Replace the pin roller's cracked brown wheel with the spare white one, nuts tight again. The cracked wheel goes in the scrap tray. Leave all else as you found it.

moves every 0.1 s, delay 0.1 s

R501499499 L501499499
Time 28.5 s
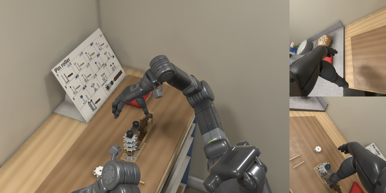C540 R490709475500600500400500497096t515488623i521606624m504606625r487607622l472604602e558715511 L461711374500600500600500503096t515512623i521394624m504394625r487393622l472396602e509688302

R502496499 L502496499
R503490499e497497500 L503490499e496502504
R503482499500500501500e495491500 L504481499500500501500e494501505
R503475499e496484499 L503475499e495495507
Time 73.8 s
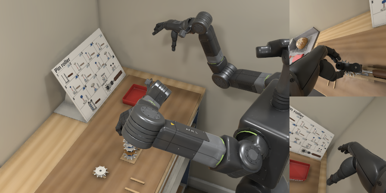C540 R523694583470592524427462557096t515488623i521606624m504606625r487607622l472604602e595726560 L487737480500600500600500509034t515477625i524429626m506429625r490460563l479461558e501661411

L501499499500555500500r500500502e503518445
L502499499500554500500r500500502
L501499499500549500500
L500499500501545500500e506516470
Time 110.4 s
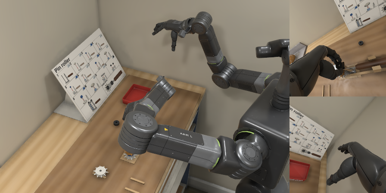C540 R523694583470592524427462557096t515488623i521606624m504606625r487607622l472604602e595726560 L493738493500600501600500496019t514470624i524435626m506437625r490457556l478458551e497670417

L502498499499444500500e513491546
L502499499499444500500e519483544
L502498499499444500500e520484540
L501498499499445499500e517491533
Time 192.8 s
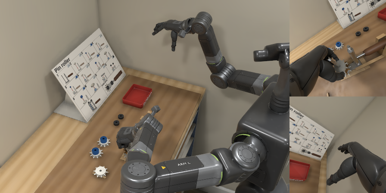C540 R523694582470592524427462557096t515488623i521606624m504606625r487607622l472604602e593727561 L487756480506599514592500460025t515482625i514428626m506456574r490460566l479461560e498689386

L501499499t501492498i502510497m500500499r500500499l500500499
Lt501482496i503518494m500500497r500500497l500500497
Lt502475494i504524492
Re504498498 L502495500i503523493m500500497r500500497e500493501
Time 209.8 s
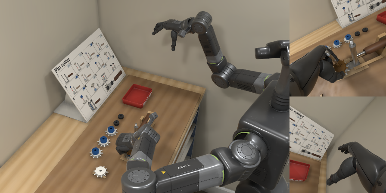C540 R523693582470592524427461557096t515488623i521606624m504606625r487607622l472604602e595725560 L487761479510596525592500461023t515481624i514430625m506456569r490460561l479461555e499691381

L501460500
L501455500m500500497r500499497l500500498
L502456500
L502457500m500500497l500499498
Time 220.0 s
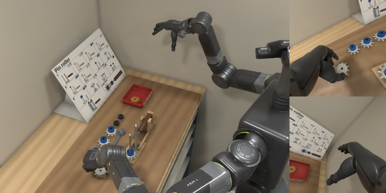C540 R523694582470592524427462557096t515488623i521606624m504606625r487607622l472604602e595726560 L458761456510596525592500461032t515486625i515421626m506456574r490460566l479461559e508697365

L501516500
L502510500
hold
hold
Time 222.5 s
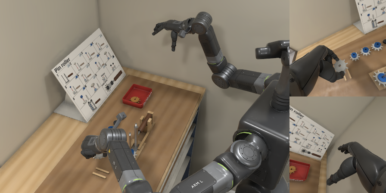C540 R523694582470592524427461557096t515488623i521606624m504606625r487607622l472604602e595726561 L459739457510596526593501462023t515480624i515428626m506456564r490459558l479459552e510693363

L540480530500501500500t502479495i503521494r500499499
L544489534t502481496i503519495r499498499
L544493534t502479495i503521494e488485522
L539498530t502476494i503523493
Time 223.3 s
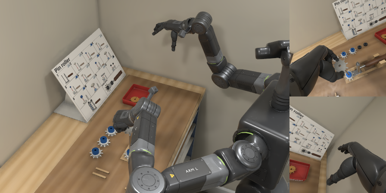C540 R523694583470592524427462557096t515488623i521606624m504606625r487607622l472604602e595726561 L486730479510596525592501462022t515479624i514429625m506455563r490457556l478458551e502685377

hold
hold
hold
L501500500
L501502500
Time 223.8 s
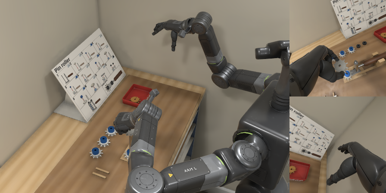C540 R523694582470592524427462557096t515488623i521606624m504606625r487607622l472604602e595726561 L487733479510596525592500462023t515480624i515429625m506455562r490457556l478458551e502686378

L501503499
L501503499
L502502500
L502502500
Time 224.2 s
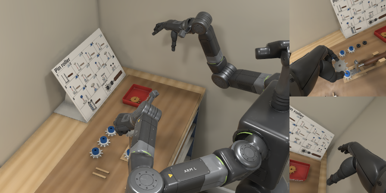C540 R523694582470592524427462557096t515488623i521606624m504606625r487607622l472604602e595726561 L487735479510596525592500462023t515480624i515429625m506455562r490457556l478458551e502686377

L502503500
L501504500
L501504500
L501504500
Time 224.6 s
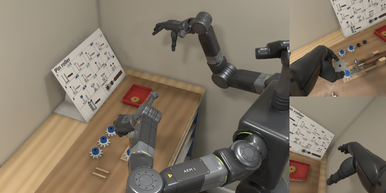C540 R523694582470592524427462557096t515488623i521606624m504606625r487607622l472604602e595726561 L487736479510596525592500462023t515480624i515429625m506455562r490457556l478458551e501687378

L502504500
L502504500
L502503500
hold
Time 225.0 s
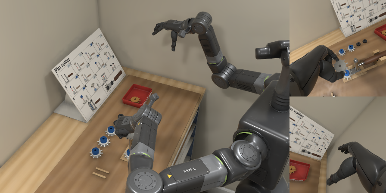C540 R523694582470592524427462557096t515488623i521606624m504606625r487607622l472604602e595726561 L487739479510596525592500462023t515480624i515429625m506455562r490457556l478458551e501688378

hold
hold
L501509500
L501520500
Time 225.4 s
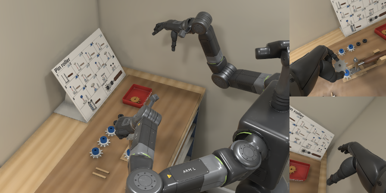C540 R523694582470592524427462557096t515488623i521606624m504606625r487607622l472604602e595726561 L487739479510596525592500462023t515480624i515429625m506455562r490457556l478458551e501688378

L501532500t500489498
L501536501e496509505
L502538500
L502533500t500487497i502513497
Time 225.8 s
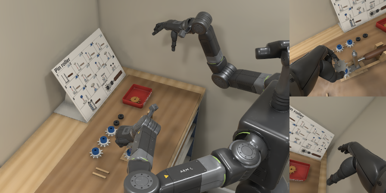C540 R523694582470592524427462557096t515488623i521606624m504606625r487607622l472604602e595726561 L487753479510596525592500461023t515480624i515429625m506455562r490457556l478458551e500692379

L502525499t500488498i502512498
L501514500
L501505500
hold
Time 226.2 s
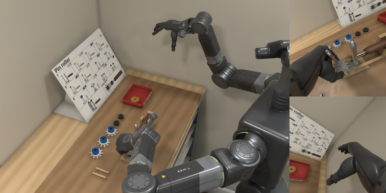C540 R523694582470592524427462557096t515488623i521606624m504606625r487607622l472604602e595726561 L487762479510596525592500462023t514480624i515428626m506455562r490457556l478458551e499695380

hold
Lt501491499i501509498
Lt500497500i500503500
Lt500501500i500499500
Lt500501500
Lt500502500i500498500
L501500500t500502500i500498500
Lt500503500i500497500
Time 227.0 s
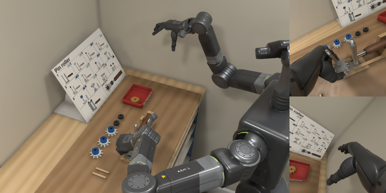C540 R523694582470592524427462557096t515488623i521606624m504606625r487607622l472604602e595726561 L487762479510596525592500462027t514482624i515426626m506455562r490457556l478458551e499696380

Li500497500
Li500497500
Li500499500
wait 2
L502497500t500499500m500501504r500502504l500501501
L502488500m500501506r500501504l501502505
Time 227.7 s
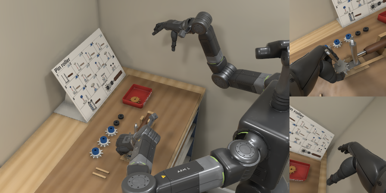C540 R523694582470592524427462557096t515488623i521606624m504606625r487607622l472604602e595726561 L487763479510596525592500462031t514485624i515423626m506455562r490457556l478458551e499696381

L501478500t501498500m500499507r500502507l500501504
L501467500t501499500m500500506l500501503
Re500500500 L501460500m500500506r500500503l500500502e503484496
L501456500r500500502
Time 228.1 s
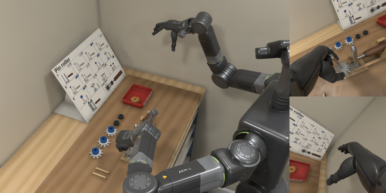C540 R523694582470592524427462557096t515488623i521606624m504606625r487607622l472604602e595726561 L487755479510596525592500462029t515484624i515423626m506455569r490459562l478460555e500694379

L501456500r500500502l501500502
L502457501m500500501
L500458503r500500502l500500502
L495468510l500500502
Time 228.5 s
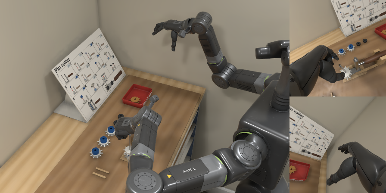C540 R523694582470592524427462557096t515488623i521606624m504606625r487607622l472604602e595726561 L487738479510596526592500462029t515483624i515423626m506456573r490459565l479460557e501687377

L489479519e494487520
L481492532499500500500e490486531
L475498541
L472503546499500501500
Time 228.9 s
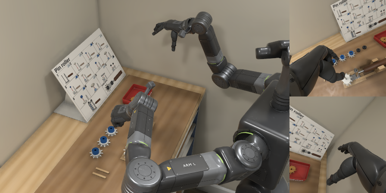C540 R523694582470592524427461557096t515488623i521606624m504606625r487607622l472604602e595726561 L482729486510596525592500462029t515483624i515423626m506456574r490459566l478460559e499682385

L471504547r500501500
L472509546499500501500
L475517541e495504545
L481532531
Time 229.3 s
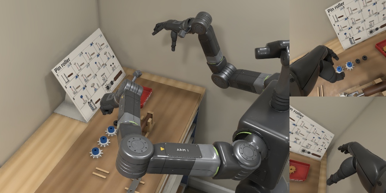C540 R523694583470592524427462557096t515488623i521606624m504606625r487607622l472604602e595726561 L470731505510597523592499461029t515483624i515423626m506456574r490460566l478460559e495681404

L488544519
L495550508
L499549501
L501539499e499516504
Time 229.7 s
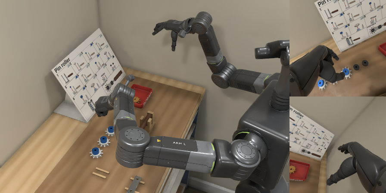C540 R523694583470592524427462557096t515488623i521606624m504606625r487607622l472604602e595726561 L464747514510597523592499461029t515483624i515423626m506456574r490460566l478460559e493688415

L501526499
L501512500
hold
hold
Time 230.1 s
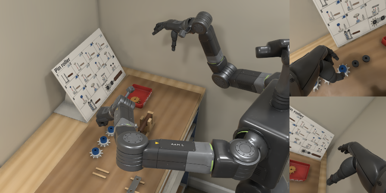C540 R523694582470592524427461557096t515488623i521606624m504606625r487607622l472604602e595726560 L464759514510597523592500461029t515483624i515423626m506456574r490460566l478460559e493693417

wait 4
L501499499
hold
hold
hold
L501507500
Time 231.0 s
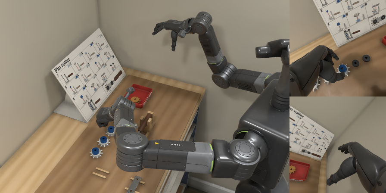C540 R523694582470592524427462557096t515488623i521606624m504606625r487607622l472604602e595726560 L464759514510597523592500461029t515483624i515423626m506456574r490460566l478460559e493693416

L501515500
L501520500
L501516500
L502510500
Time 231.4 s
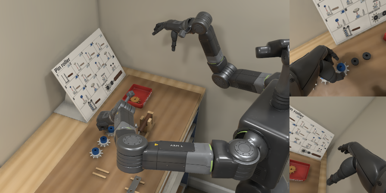C540 R523694582470592524427462557096t515488623i521606624m504606625r487607622l472604602e595726560 L463766514510597523592500461029t515483624i515423626m506456574r490460566l478460559e493696417

hold
hold
hold
Lt500494500i500507500
Lt500489500i500512500
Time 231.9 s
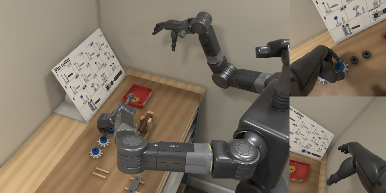C540 R523694582470592524427461557096t515488623i521606624m504606625r487607622l472604602e595726560 L464767514510597523592500461029t515483624i515423626m506456574r490460566l478460559e493698418

Lt500488500i500514500
Lt500489500i501514500
Lt500497500i500503499
Lt501492497i501511496m500500499r500500499l501500499
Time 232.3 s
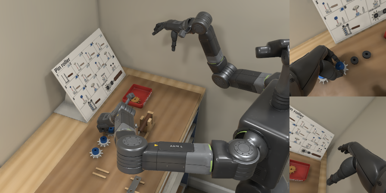C540 R523694582470592524427462557096t515488623i521606624m504606625r487607622l472604602e595726560 L464767514510597523592500461015t515475625i515434627m506456574r490460566l478460559e493698418

Lt502483495i503518493m500500497r500500497l501500498
Lt503477492i504524491
L501493500i503522492m500500497r500500497l501500497
L501483500t503476493i503522492m500500497r500500497
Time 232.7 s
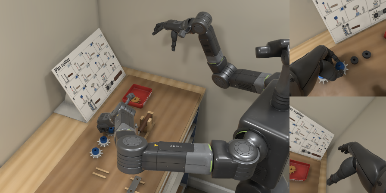C540 R523694583470592524427462557096t515488623i521606624m504606625r487607622l472604602e595726560 L464767514510597523592500461013t515474624i516436625m506456571r490460564l479460557e493698418

L501468500m500500497l500500498e500483497
L501454499m500500497r500500497l500500498e501475495
L502445498
L502440498m500500497r500499497l500499498
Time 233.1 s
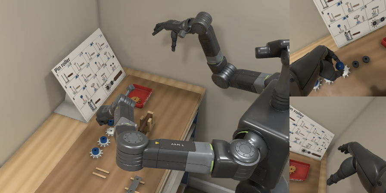C540 R523694582470592524427462557096t515488623i521606624m504606625r487607622l472604602e595726560 L463753514510597523592500462013t514474624i517436626m507456568r490460560l479460555e493692416

L508447491
L514453480m500500497r500499498l500499498
L522465467e505483466
L529478457m500499498r500499498l500499498e507488456
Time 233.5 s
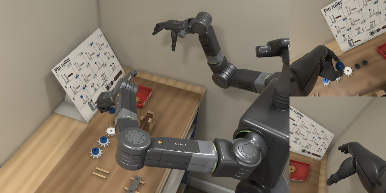C540 R523694583470592524427462557096t515488623i521606624m504606625r487607622l472604602e595726560 L467733509510597523592500461013t514473624i517436626m507456565r490459558l478459553e494683410

L533490452
L533494451
L531497454499500500500t504477493r500498499
L527500460
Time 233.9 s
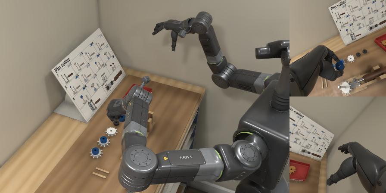C540 R523694582470592524427461557096t515488623i521606624m504606625r487607622l472604602e595726561 L480729489509597524592501462013t514473624i517436626m507455563r490459556l478458551e497681391

L520506472
L512514485
L506514494
L503508498
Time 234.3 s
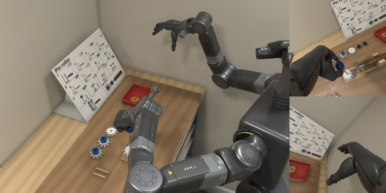C540 R523694582470592524427462557096t515488623i521606624m504606625r487607622l472604602e595726561 L487732479509597523592501462013t514473624i517436626m507455563r490457556l478458551e501685380

hold
Lt505477493
hold
hold
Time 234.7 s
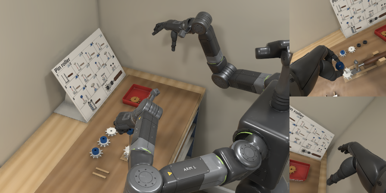C540 R523694582470592524427462557096t515488623i521606624m504606625r487607622l472604602e595726561 L487734479509597523592500462013t515474624i517436626m507455563r490457556l478458551e501685379

L500500501
L500502501
L501503500
L501502500
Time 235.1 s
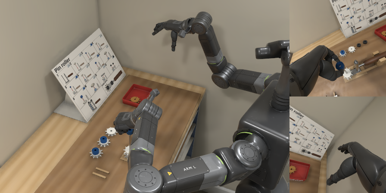C540 R523694582470592524427462557096t515488623i521606624m504606625r487607622l472604602e595726561 L487734479509597523592500462013t516474624i517436626m507455563r490457556l478458551e501686379

L501501500
L502502500
L502503500e500499499
L501504500e500499500
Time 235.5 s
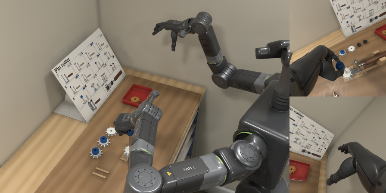C540 R523694582470592524427462557096t515488623i521606624m504606625r487607622l472604602e595726561 L487736479509597523592500461013t516474624i517436626m507455563r490457556l478458551e501686379

L501504500e500499500
L502504500
L502504500
L502504500
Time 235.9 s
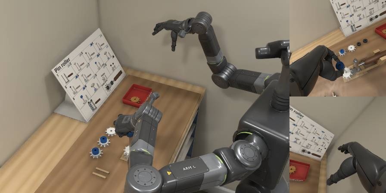C540 R523694582470592524427462557096t515488623i521606624m504606625r487607622l472604602e595726561 L487738479509597523592500462013t516474624i517436626m507455563r490457556l478458551e501686379

hold
hold
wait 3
L501499501
hold
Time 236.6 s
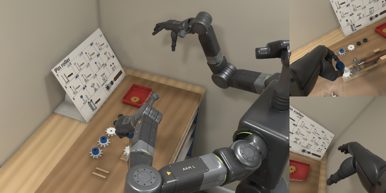C540 R523694582470592524427462557096t515488623i521606624m504606625r487607622l472604602e595726561 L487739479509597523592500462013t516474624i517436626m507455563r490457556l478458551e501686379

hold
hold
L502507500
L502518500t505477492
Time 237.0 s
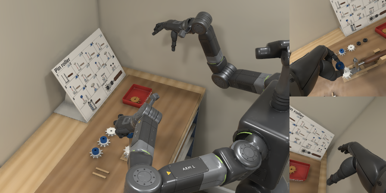C540 R523694582470592524427462557096t515488623i521606624m504606625r487607622l472604602e595726561 L487739479509597523592500462013t516474624i517436626m507455563r490457556l478458551e501686380

L502528500
L501533501
L502532501
L502529501
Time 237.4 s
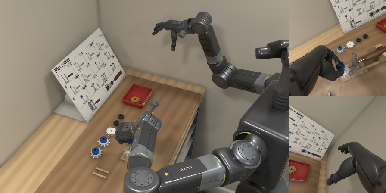C540 R523694582470592524427462557096t515488623i521606624m504606625r487607622l472604602e595726561 L487749479509597523592500462013t517473624i516436626m507455563r490457556l478458551e500690380

L502520501e498506504
L502512500e499503502
L502505500e499499501
Le500500500
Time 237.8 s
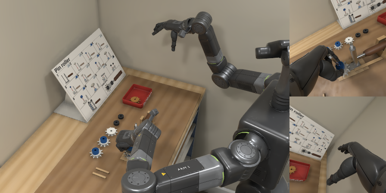C540 R523694582470592524427461557096t515488623i521606624m504606625r487607622l472604602e595726560 L487759479509597523592500462013t517473624i516436626m507455563r490457556l478458551e499693382

hold
hold
hold
hold
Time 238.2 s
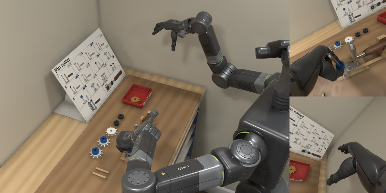C540 R523694582470592524427462557096t515488623i521606624m504606625r487607622l472604602e595726560 L487759479509597523592500461013t517473624i516435626m507455563r490457556l478458551e499693382

Lt502483495i502517494
Lt500494499i500506499
Lt500501500i500499500
Lt500501500i500499500
Lt501502500i501499500
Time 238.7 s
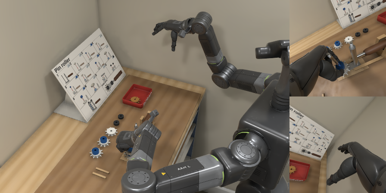C540 R523694582470592524427462557096t515488623i521606624m504606625r487607622l472604602e595726560 L487759479509597523592500461015t517474624i516434626m507455563r490457556l478458551e499693382

Li500498500
L501499500t500505500i500493500m500501502r500501501l500501501
Lt498510500i499488499m500501505r500501502
Lt498515500i499485499m500502507r500502506l501502505
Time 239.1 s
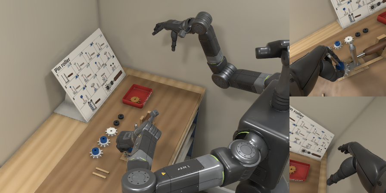C540 R523694582470592524427462557096t515488623i521606624m504606625r487607622l472604602e595726561 L487759479509597523592500461019t518477624i516431626m507455563r490457556l478458551e499693382

Lt498513500i499487499m500501507r500501504l501501504
Lt499508500i499492500m500500506r500503504l500500504
Lr500502503l500501504
Lr500501503l500501504
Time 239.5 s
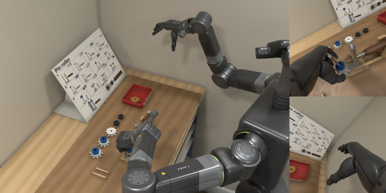C540 R523694582470592524427462557096t515488623i521606624m504606625r487607622l472604602e595726560 L487759479509597523592500462041t515491624i515415625m507457572r490459561l478460556e499693382

Lm500500501r500500502l501501503
Lr500500502
Lr500500502
L501497500r500499501
L501489500r500499501
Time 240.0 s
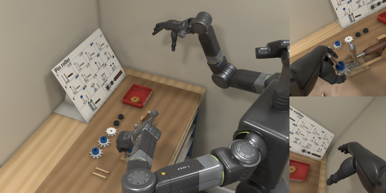C540 R523694582470592524427462557096t515488623i521606624m504606625r487607622l472604602e595726560 L487759479509597523592500462042t515493624i515414625m507457574r491461565l479461559e499693382

L501478500
L501467500
L502461500
L502458501
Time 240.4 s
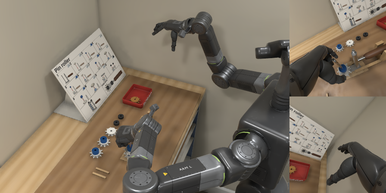C540 R523694582470592524427462557096t515488623i521606624m504606625r487607622l472604602e595726560 L487750479509597523592500462042t515493624i515414625m507457574r491460566l479461560e499691381

L501457501500500500500e503485498
L500459502e503482500
L498463505
L492475515499500500500
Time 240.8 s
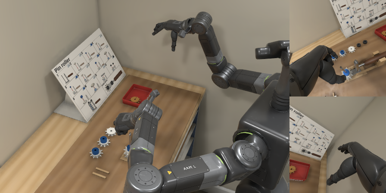C540 R523694582470592524427462557096t515488623i521606624m504606625r487607622l472604602e595726561 L487733480509597523592500462042t515493624i515414625m507457574r491460566l479461560e501685379

L485487526498500501500
L477497537497500501500
L473501544497500502500
L472503546497500502500e491493551
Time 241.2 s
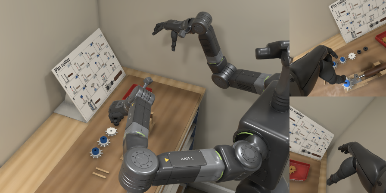C540 R523694582470592524427462557096t515488623i521606624m504606625r487607622l472604602e595726561 L479729491509598520592500462042t515493624i515414625m507457574r491460566l479461560e498681390

L472505546497500502500e494494552
L474514542497500502500
L478526535498500502500
L485539524
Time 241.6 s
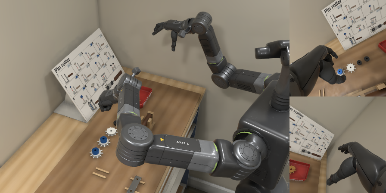C540 R523694583470592524427462557096t515488623i521606624m504606625r487607622l472604602e595726561 L467733509507599515592499461042t515493624i515414625m507457574r491460566l479461560e495679410

L492548512500499501500
L497552503e497524512
L500549500e498522508
L501537499e499516504
